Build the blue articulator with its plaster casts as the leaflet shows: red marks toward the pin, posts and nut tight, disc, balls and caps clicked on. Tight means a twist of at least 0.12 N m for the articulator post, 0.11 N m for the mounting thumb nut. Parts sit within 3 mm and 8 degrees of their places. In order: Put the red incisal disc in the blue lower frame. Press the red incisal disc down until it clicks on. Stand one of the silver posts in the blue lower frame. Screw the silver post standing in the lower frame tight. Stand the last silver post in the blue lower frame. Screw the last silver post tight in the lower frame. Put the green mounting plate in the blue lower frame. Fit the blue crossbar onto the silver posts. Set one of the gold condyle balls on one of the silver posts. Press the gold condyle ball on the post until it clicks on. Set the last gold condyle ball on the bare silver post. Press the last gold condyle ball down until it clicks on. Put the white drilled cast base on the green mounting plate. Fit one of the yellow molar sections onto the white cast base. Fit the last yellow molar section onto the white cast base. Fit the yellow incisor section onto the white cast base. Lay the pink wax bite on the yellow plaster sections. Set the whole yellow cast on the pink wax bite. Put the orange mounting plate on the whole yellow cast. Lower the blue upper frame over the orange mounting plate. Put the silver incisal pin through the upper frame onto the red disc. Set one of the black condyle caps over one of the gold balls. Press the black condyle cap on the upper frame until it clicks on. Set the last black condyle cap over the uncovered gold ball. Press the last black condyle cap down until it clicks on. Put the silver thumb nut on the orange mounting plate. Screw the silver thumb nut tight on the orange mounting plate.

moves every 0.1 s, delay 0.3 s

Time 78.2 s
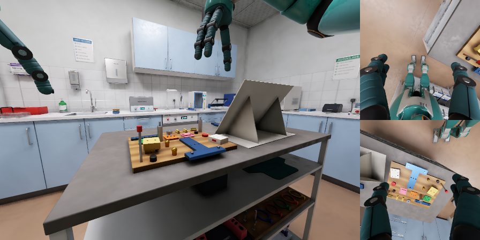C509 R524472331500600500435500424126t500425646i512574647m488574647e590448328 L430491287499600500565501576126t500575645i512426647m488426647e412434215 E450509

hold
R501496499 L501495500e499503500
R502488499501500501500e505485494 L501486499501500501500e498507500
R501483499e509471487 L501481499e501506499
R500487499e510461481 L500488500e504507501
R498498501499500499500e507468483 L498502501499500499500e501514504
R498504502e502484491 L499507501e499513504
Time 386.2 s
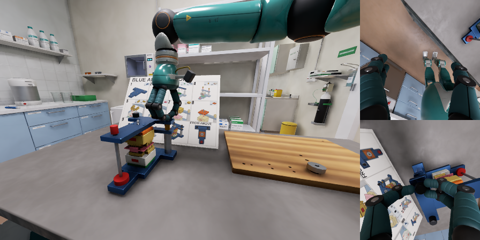C514 R491519335498600497449497414017t500481629i512516630m488515630e564464316 L419492269500600500591500541126t500575645i512426647m488426647e379446207 E476514

R494497489502500499500i500501500
R495501491502500499500
R497503496501500499500
R499504499
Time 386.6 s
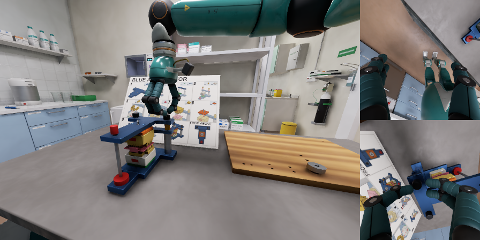C514 R490516333499600499449499414022t500479629i512518630m488519630e563461316 L419492269500600500591500541126t500575645i512426647m488426647e379446207 E476514

R500506500
R500507500
R500508499
R500509499t500499502
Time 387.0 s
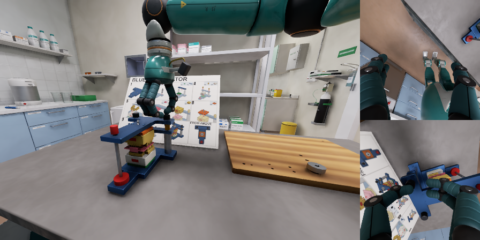C514 R488516331500600501449501414022t500479629i512519630m488519630e562461316 L419492269500600500591500541126t500575645i512426647m488426647e379446207 E476514

R500508499t500499503
R500508499t500499504
Rt500499505
hold
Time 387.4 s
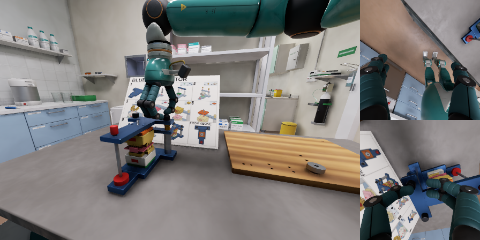C514 R488517331500600502448502414022t500480627i512519630m488519630e562462316 L419492269500600500591500541126t500575645i512426647m488426647e379446207 E476514

Rt500498506
Rt500496506i500502500m500502500
R501503498t500488506i500508500m500508500
R504495498t500486506
R515494497499492500500t500486505
R529496495499481500500t500489503
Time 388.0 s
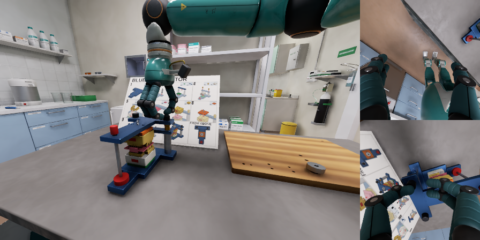C514 R488517331500600502448502414023t500480628i512520630m488520630e562462316 L419492269500600500591500541126t500575645i512426647m488426647e379447207 E476514

R541502492499474500500t500498499
R548508490499470500500t500504496
R550512490499468500500t500506496e551499488
R551513490499468500500
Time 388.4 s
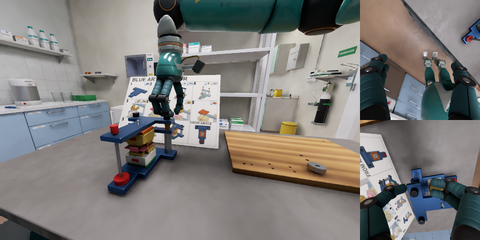C514 R497515329500600501466501406044t500465634i512527630m488527630e569460316 L419491269500600500591500541126t500575645i512426647m488426647e379446207 E476514

R551513489499468500500
R551511490500468500500t500501500
R552512490500468500500
R551513490499468500500
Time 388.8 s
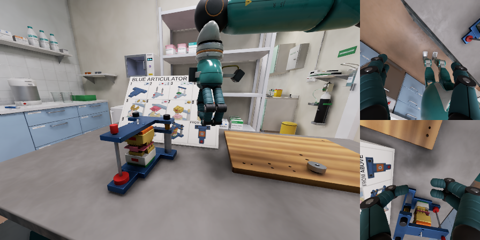C514 R520520325500600500514500401039t500471629i512527630m488527630e591460311 L419491269500600500591500541126t500575645i512426647m488426647e379446207 E476514

R551513490499468500500
R551512490500467500500
R551512490500467500500
R551512489500468499500
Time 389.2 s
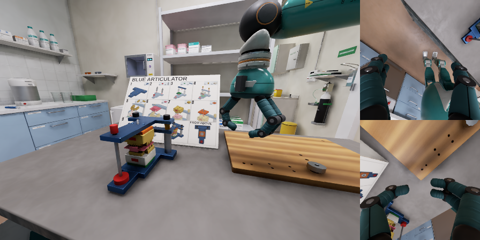C514 R543525320500600500559500419038t500471630i512527630m488527630e611458299 L419491269500600500591500541126t500575645i512426647m488426647e379446207 E476514

R550512490500468499500
R550512491500468500500
R540513492500474500500
R525513495500483500500
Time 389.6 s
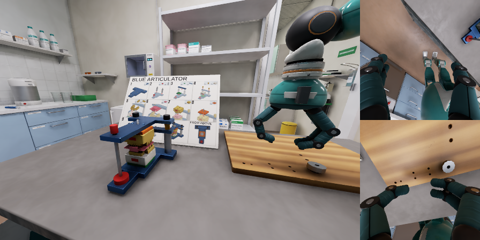C514 R566531316501600500590500457038t500471630i512527630m488527630e626451281 L419491269500600500591500541126t500575645i512426647m488426647e379446207 E476514

R512513498500492500500
R505511499
R501508500
R500504500
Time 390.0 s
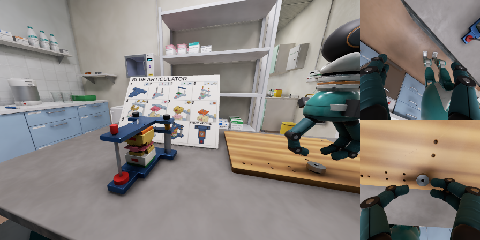C514 R581536313500600500599500489038t500471629i512527630m488527630e631445269 L419491269500600500591500541126t500575645i512426647m488426647e379446207 E476514

hold
R500501500500499500500
hold
hold
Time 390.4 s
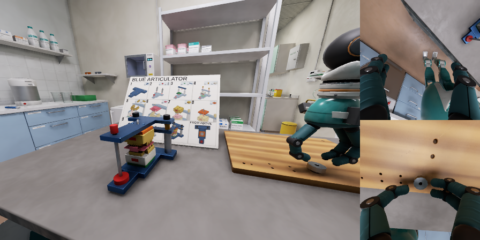C514 R582539313501600500599499490038t500471629i512527630m488527630e631445269 L419491269500600500591500541126t500575645i512426647m488426647e379446207 E476514

hold
R500507500
R501513500t500503499i500498499m500498499
R501513500t500502500i500498500m500498500
R501509500t500502500m500499500
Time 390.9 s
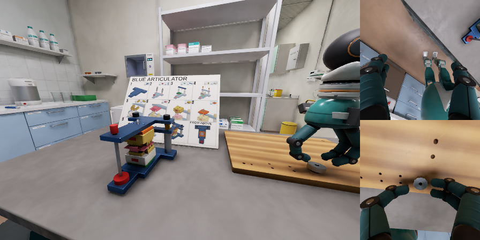C514 R582539313501600500600499491038t500471629i512527630m488527630e631445269 L419491269500600500591500541126t500575645i512426647m488426647e379446207 E476514

R500505500t500503499i500497500m500498500
R500503500t500500499i500499500m500499500
Rt500499500i500501500m500500501
Rt500499501
